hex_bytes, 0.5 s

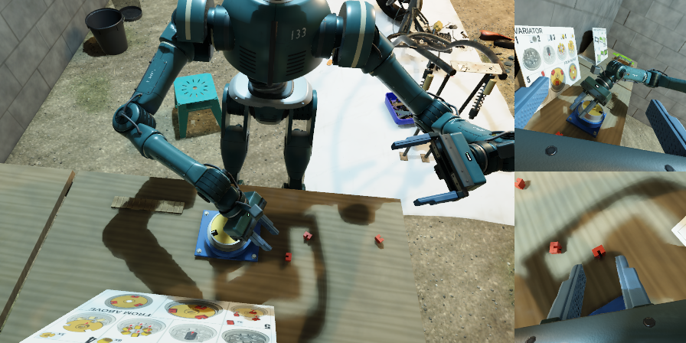R 47 757 306, 62 73 -29, -42 0 -91, 35. L 308 517 348, -98 7 -19, -20 -18 96, 110. Base. Camera 1703, 2 83 56, 100 -2 0

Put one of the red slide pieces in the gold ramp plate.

8007FAAE59DA7065BAADD800800800800800800000800800800
